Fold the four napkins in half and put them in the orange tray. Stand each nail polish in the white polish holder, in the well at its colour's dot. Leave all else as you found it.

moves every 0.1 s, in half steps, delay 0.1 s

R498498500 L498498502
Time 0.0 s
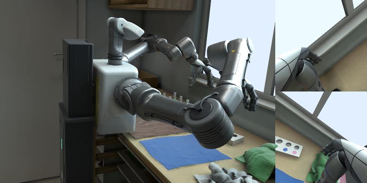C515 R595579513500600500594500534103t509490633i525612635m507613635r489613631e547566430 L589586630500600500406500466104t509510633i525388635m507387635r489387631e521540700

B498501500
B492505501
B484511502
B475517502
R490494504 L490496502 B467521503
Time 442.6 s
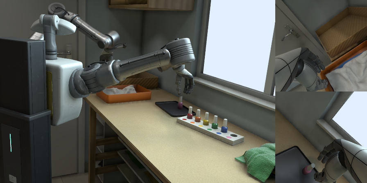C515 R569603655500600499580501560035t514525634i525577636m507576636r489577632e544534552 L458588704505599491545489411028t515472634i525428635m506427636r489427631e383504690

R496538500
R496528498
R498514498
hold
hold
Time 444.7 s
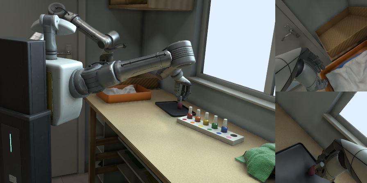C515 R568612657500600500580500560008t516536634i526561636m506560635r489553632e546537555 L459588704505599491545489411028t515472634i525428635m506427636r489427631e383504690

Rt501510497i498491497
Rt501510497
hold
Rt501511497
Rt501511497
R498496498t501511497
R498486498t501511497
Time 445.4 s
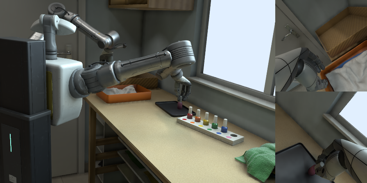C515 R568612657500600500580500560008t516536635i526561636m506560636r489553632e546537555 L458588704505599491545489411028t515472634i525428635m506427636r489427631e383504690

R498472500t500511497e496488502
R498456500t500511497e494482500
R498442498t500511497
R500432494t500511497
R502426490t500511497
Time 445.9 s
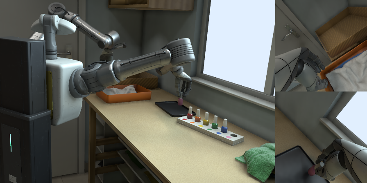C515 R568603657500600500580500560008t516536635i526561636m506560636r489553632e544534552 L458588704505599491545489411028t515472634i525428635m506427636r489427631e383504690

R506430480t500511497
R508438470t500511497i498491497
R516452454t500513496i498490496m500497498
R522464440t500514495i497489496
R526478434t500515495
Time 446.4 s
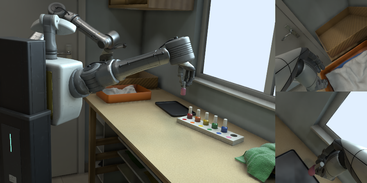C515 R572588649500600500580500560007t516537635i526561636m506560635r489553632e542534542 L458588704505599491545489411028t515472634i525428635m506427636r489427631e383504690

R526486434t500514495
R526492436t500510497i498491497m501499500
R526494436t500510498
R526494434t500510498
R525496430t500510497m500498499
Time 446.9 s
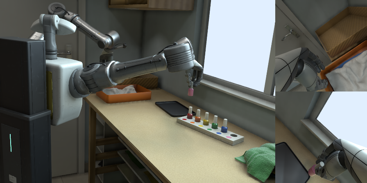C515 R578586634500600500580500560008t516537634i525561637m507560635r489553632e539538530 L458588704505599491545489411028t515472634i525428635m506427636r489427631e383504690

R525496430t500510497
R525496430t500510497
R527496432t499510497
R527496432t499510497e482526458
R525496430t499510497e484532462
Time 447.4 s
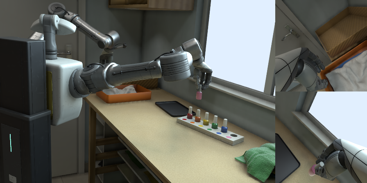C515 R586585616500600500580500560008t516537635i525561637m507560635r489553632e534544517 L458588704505599491545489411028t515472634i525428635m506427636r489427631e383504690

R525496432t499510497e482530462
R525498432t499511497
R525498432t499511497i498490497
R525496432t499511497
R527498430t499511497
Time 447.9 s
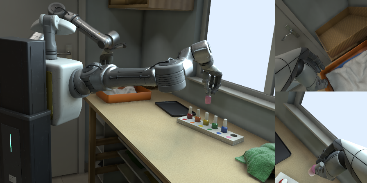C515 R593585599500600500580500560008t516537635i525561637m507560635r489553632e529551507 L459588704505599491545489411028t515472634i525428635m506427636r489427631e383504690

R527500428t499513496
R525498430t499513496i498489496
R525498432t500515495m500497499e486522480
R525500432t499514495
R526500434t499512496m500498499
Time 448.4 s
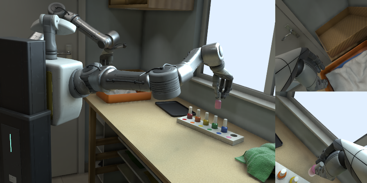C515 R601586581500600500580500560007t516537635i526561637m507560635r489553632e524557500 L458588704505599491545489411028t515472634i525428635m506427636r489427631e383504690

R526502434t499513496
R524502436t499514496i497489496m500497499
R524506436t499514496
R524518438t499514496
R524532440t499514496e490518490
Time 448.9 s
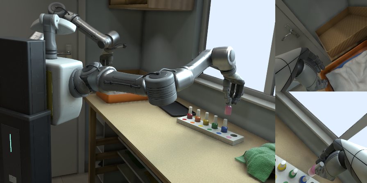C515 R608587564500600500580500560007t516537634i525561637m507560635r489553632e521560496 L458588704505599491545489411028t515472634i525428635m506427636r489427631e383504690

R518546452t499514496
R510552468t499514496
R504550482t499514496m500498499
R500546488t499514496
R498538494t499514496
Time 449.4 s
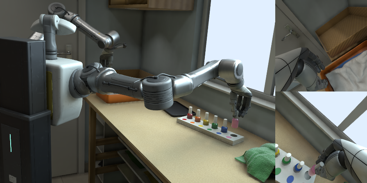C515 R612600553500600500580501560007t516537635i525561637m507560636r489553632e518563493 L459588704505599491545489411028t515472634i525428635m506427636r489427631e383504690

R498528498t499514496
R498514500t499514495e500508500
Rt499514495
Rt499514496
Rt499512496
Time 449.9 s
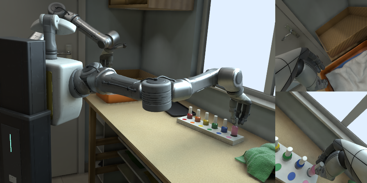C515 R613606553500600500580500560007t516537634i525561637m507560636r489553632e517565493 L459588704505599491545489411028t515472634i525428635m506427636r489427631e383504690

Rt498510497i499491496m500499499
R496498500t498510497
R496500500t498511497i498491497
R496502500t498511497
R496504500t498511497
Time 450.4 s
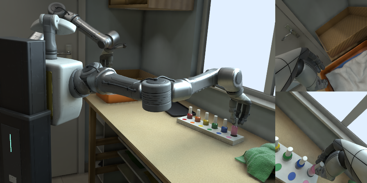C515 R613606553500600500580500560008t516536634i526561636m507560635r489553632e517565493 L458588704505599491545489411028t515472634i525428635m506427636r489427631e383504690

R496506500t498510497
R496508500t498510497
R498508500t498510497
R498508500t498510497
R498508500t498510497
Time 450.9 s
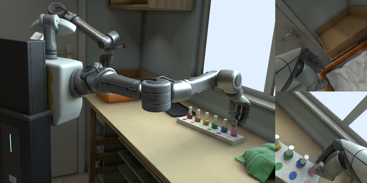C515 R612609553500600499580500560008t516537635i525561637m507560635r489553632e517565493 L458588704505599491545489411028t515472634i525428635m506427636r489427631e383504690

R496508500t498510497
R496508498t498510497m500499500
R498506498t498510497
R498502500t498510497
Rt498511497
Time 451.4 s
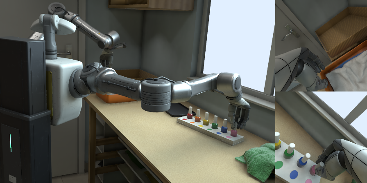C515 R612611553500600500580500560008t516536635i525561637m507560635r489553632e517565492 L458588704505599491545489411028t515472634i525428635m506427636r489427631e383504690

Rt498513496i498490496m500498499
R498500498t498514496i498489496
Rt499511497i498491497
Rt500504499i499497499m500499500
Rt500499500i500501500m500501500
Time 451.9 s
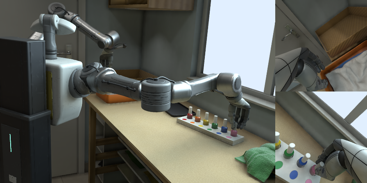C515 R612611553500600500580500560008t516536635i526561637m507560635r489553632e517565492 L458588704505599491545489411028t515472634i525428635m506427636r489427631e383504690

Ri500501500r500501500
Rt500499500i500501500m500502500r500502500
Rt500499500i500501500m500502500
Rt500497500i499503500m500504501r500504500
Rt499494499i499508499m500507500r500508500
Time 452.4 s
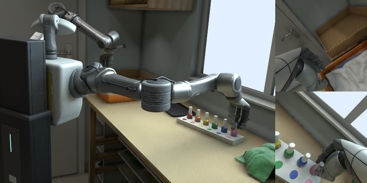C515 R612612553500600500580500560013t516534635i526563637m507563635r489556632e517565492 L459588704505599491545489411028t515472634i525428635m506427636r489427631e383504690

Rt499492499i499510499m500510500r500515500
Rt499491499i500511499m500511499r500518500
Rt499494500i500508500m500508500
Rt500498500r500508500
hold
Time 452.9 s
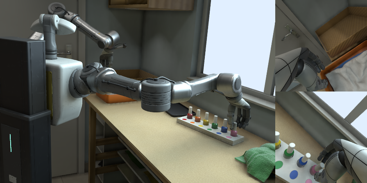C515 R612612553500600500580500560035t514524634i525576636m507575635r489575632e517565492 L458588704505599491545489411028t515472634i525428635m506427636r489427631e383504690

hold
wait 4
R498488500 L496498498t500503500i500496500m500497500r500496500
R498478500 L494496496t500501500i500498500m500498500r500498500
R496466500 L492492492t499504500i500495500m500495500r500495500
R496458500e504500504 L490490490t500501500i500499500m500499500r500499500
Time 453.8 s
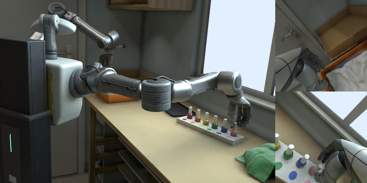C515 R612608553500600500580500560036t514524634i525577636m507576635r488577632e517564492 L458587703505599491545489411033t515473634i525425635m506425636r489424631e383504690

R494448498 L486488486t499504500i500496500m500496500r500496500
R490444498t500499500i500501499m500502500r500502500 L484486484t499506500i500494500m500494500r500494500
R484444496t499496500i500504500m500505500r500505500 L482484480t498510500i500491500m500491500r500491500
R480446496500502500500t500499500i500501500m500502500r500502500 L480482480t498511500i500489500m500489500r500490500
R474450498500506500500t499496500i500504500m500504500r500504500 L482484482t498511500i500489500m500489500r500489500
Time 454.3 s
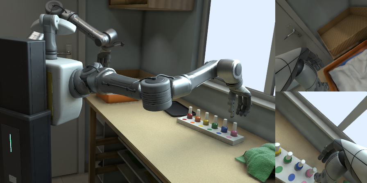C515 R610595552500600500580500560041t514522634i525579636m507580635r488580632e517563492 L454584699505599491545489411053t513484634i525414635m506414636r489414631e379501689

R466452500500510500500t500498500i500501500m500501500r500501500e490504492 L482484482t498511500i500489500m500489500r500489500
R460456502500510500500t499495500i500505500m500505500r500505500e488506490 L484486484t498511500i500489500m500489500r500489500
R456460502500510500500t500499500i500501500m500501500r500501500e488506490 L484484484t498511500i500489500m500489500r500489500
R454464502500510500500t499496500i500504500m500504500r500504500 L484484484t498511500i500489500m500489500r500489500
R452468502500510502500t499494500i500506500m500506500r500506500 L482486482t498511499i500490500m500489500r500489500
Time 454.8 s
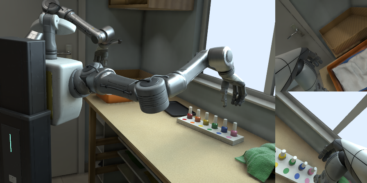C515 R600585553501600500585499552048t513519634i525583635m507583635r488584632e513565489 L451580695505599491545489411088t510501635i525396636m506397636r489396632e376498687

R452470500500508502500t498491500i500510500m500509500r500509500 L484486482t499509498i500492499m500490499r500490500
R450472498500508502500t498489500i500511500m500511500r500511500 L484486482i500495499
R448474500500508500500t498489500i500511500m500511500r500511500 L484486482
R446478500500508500500t498489500i500511500m500511500r500511500e486512490 L484486484t500501500m500499500
R450482500500506502500t498489500i500511500m500511500r500511499 L484486486
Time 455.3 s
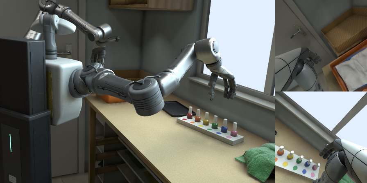C515 R588578553501600500589500545079t511503634i525599636m507599636r488600632e508566486 L447577690505599491545489411104t509510633i525387635m507387635r488387632e373495685

R458486500500506502500t498489500i500509500m499511500r500511499 L488488488
R468490498t498490499i500510499m499510500r500510500 L490492490
R476492498500502500500i500506499 L492494492
R486496500
hold
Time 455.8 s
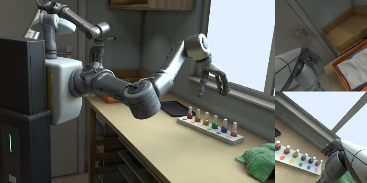C515 R581576553500600500591500542103t509490633i525612635m506612636r488613632e505567484 L445575688505599491545489411104t509510633i525387635m507387635r488387632e371494684

hold
hold
hold
hold
hold
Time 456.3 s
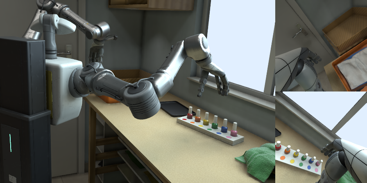C515 R581576553500600500591500542103t509490633i525612635m506612636r488613632e505567484 L445575688505599491545489411104t509510633i525387635m507387635r488387632e371494684

hold
hold
hold
hold
hold
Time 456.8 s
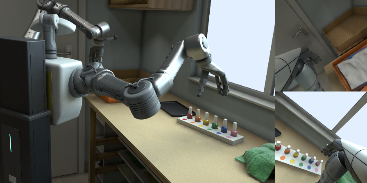C515 R581576553500600500591500542103t509490633i525612635m506612636r488613632e505567484 L445575688505599491545489411104t509510633i525387635m507387635r488387632e371494684

done
